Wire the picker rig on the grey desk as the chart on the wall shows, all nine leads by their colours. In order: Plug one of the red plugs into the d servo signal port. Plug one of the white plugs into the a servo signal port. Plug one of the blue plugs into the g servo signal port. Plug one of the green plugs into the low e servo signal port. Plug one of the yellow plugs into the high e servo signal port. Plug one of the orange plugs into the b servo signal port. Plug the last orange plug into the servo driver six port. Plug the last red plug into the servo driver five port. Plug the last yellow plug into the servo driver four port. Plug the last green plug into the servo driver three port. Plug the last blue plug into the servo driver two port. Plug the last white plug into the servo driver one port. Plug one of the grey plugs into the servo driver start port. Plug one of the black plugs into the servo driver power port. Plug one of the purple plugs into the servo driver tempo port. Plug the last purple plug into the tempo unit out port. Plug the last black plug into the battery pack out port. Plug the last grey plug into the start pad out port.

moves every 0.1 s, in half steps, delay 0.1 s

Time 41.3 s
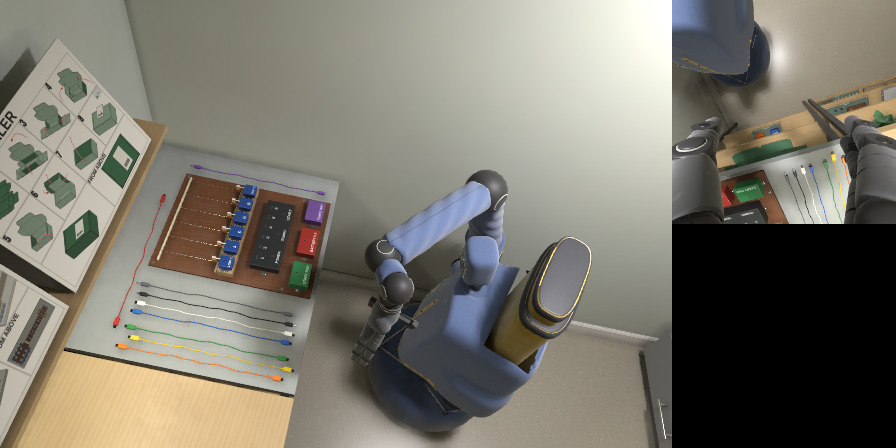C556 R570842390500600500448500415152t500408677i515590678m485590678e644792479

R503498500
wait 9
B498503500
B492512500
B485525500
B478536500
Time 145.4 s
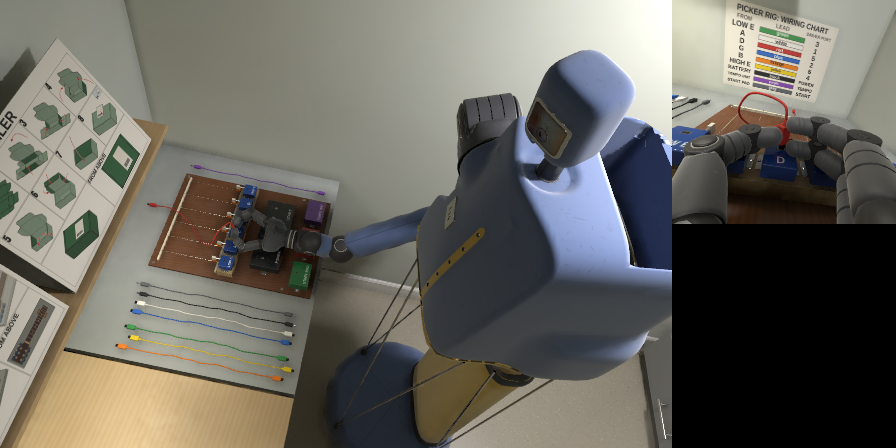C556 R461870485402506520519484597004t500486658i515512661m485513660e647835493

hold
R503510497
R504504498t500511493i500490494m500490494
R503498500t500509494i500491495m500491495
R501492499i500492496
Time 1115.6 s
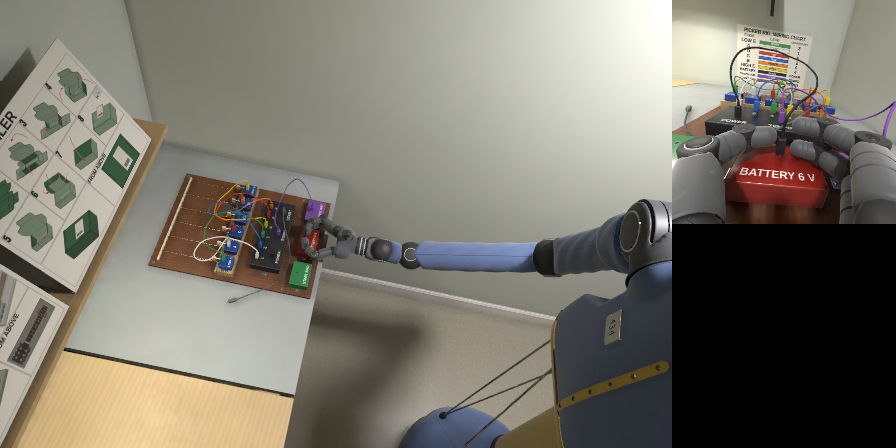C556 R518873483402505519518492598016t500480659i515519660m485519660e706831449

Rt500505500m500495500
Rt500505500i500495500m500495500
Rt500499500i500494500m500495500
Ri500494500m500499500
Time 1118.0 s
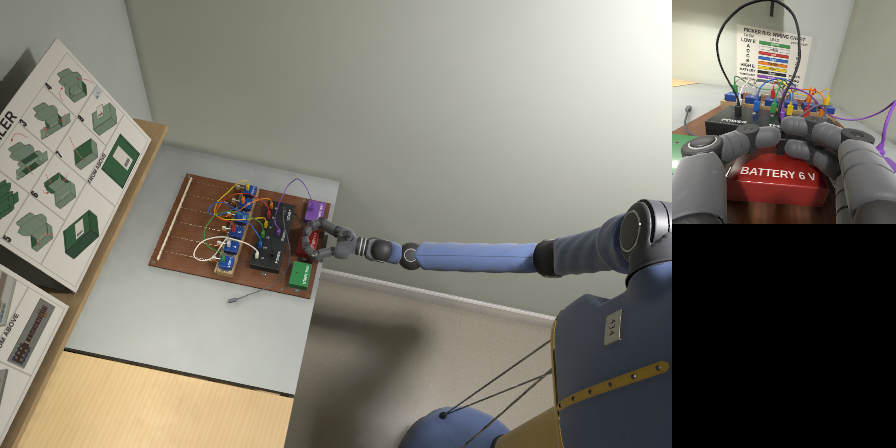C556 R518873483402505519519492598002t500484659i515506660m485512660e706831449

hold
R500500497t500509495i500493496m500492496
R500502497t500514492i500489494m500488494
R501504499
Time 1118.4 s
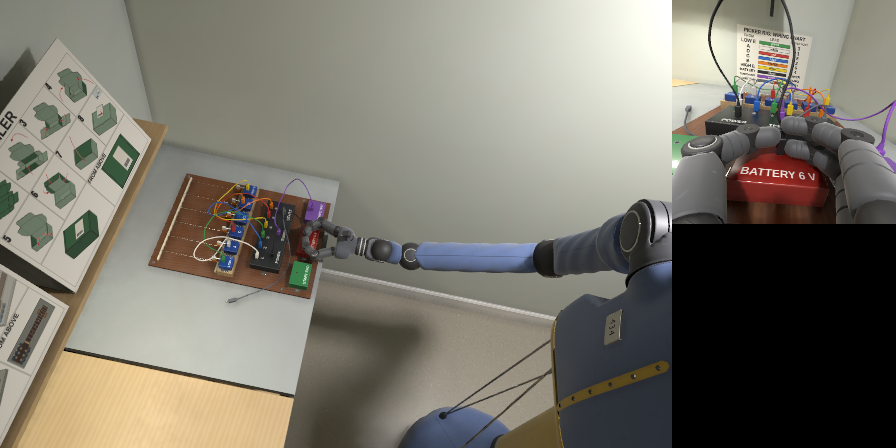C556 R518873483402505519519492598001t500485658i515506660m485512660e705831448

R501506499t500514492i500489494
Rm500487494
R500508497
R501510499
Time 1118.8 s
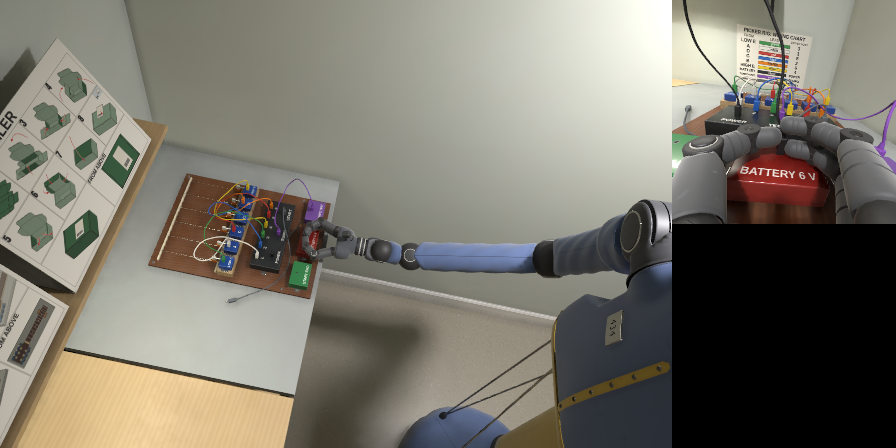C556 R518873483402505519519492598000t500486658i515505660m485512660e705831448

R501512499
hold
hold
hold
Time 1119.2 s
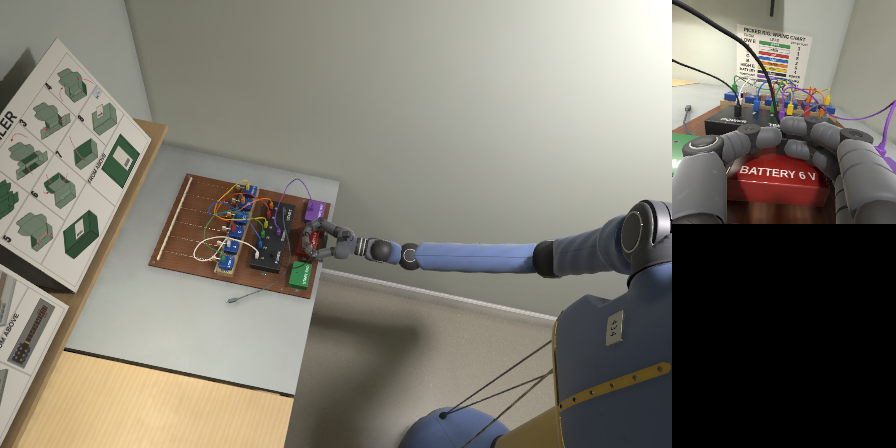C556 R518873483402505519518492598000t500486658i515505660m485511660e705831448

hold
hold
R500504497
R500498497
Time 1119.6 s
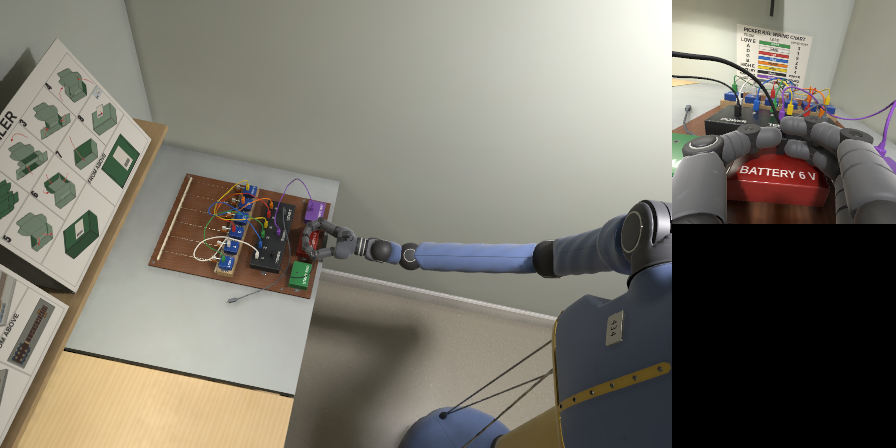C556 R518873483402505519518492598000t500486658i515505660m485512660e705831448

R500496497t500509495i500495496m500492496
Rt500501498i500505499m500500499
Rt500496500i500512500m500506500
Rt500495500i500512500m500506500
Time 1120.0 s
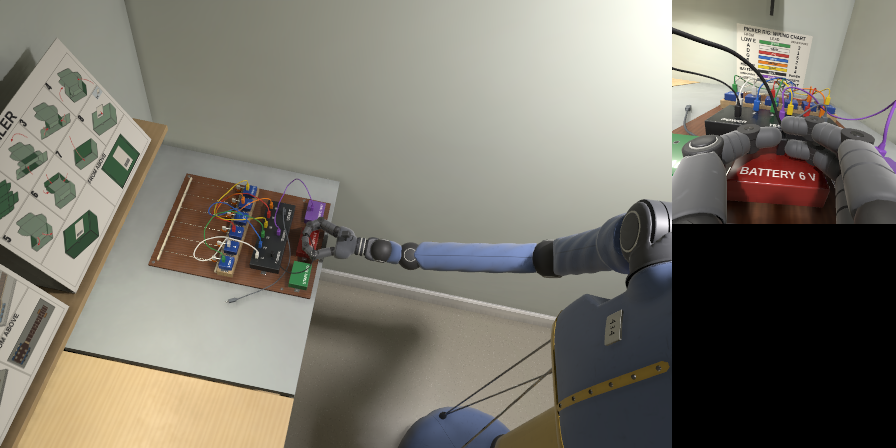C556 R518873483402505519518492598004t500485658i515509660m485513660e705831448

Rt500495501i500510500m500506500
R501496499t500497501i500505501m500503501
Rt500499500i500501500m500501500
Rt500501500
